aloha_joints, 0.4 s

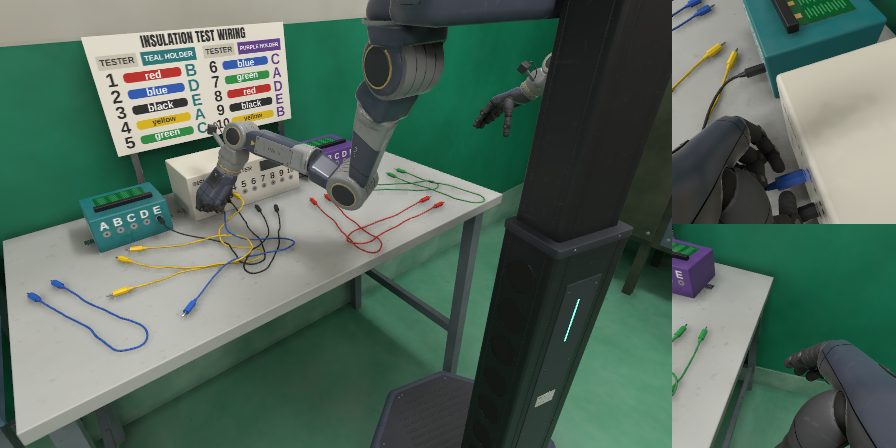R joints 80 35 -51 99 63 -89 -7, 444 -337 154, -4 40 -91, 100 9 0, 96, tips 15 -12 123, 21 106 124, 4 106 125, -13 107 122, -28 104 102. L joints 13 33 27 71 -27 -74 80, 529 502 36, 47 -14 -87, 28 -91 30, 10, tips 16 -28 107, 18 -63 108, 6 -44 64, -10 -43 56, -23 -41 51. Torso joints 662. Base. Camera -508 567 532, 81 -32 -50, -38 -92 -3
[0.223, 0.570, 0.478, 1.247, -0.473, -1.297, 1.389, 0.11, 0.016, -0.028, 0.107, 0.018, -0.063, 0.108, 0.006, -0.044, 0.064, -0.010, -0.043, 0.056, -0.023, -0.041, 0.051, 1.397, 0.607, -0.892, 1.725, 1.100, -1.552, -0.131, 1.00, 0.015, -0.012, 0.123, 0.021, 0.106, 0.124, 0.004, 0.106, 0.125, -0.013, 0.107, 0.122, -0.028, 0.104, 0.102, 0.662, 0.000, 0.000, 0.000]

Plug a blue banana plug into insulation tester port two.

[0.224, 0.571, 0.478, 1.255, -0.471, -1.305, 1.384, 0.12, 0.017, -0.028, 0.106, 0.017, -0.066, 0.108, 0.006, -0.043, 0.073, -0.010, -0.041, 0.062, -0.021, -0.039, 0.059, 1.397, 0.608, -0.892, 1.725, 1.100, -1.551, -0.131, 1.00, 0.015, -0.012, 0.123, 0.021, 0.106, 0.124, 0.004, 0.106, 0.125, -0.013, 0.107, 0.122, -0.028, 0.104, 0.102, 0.662, 0.000, 0.000, 0.000]
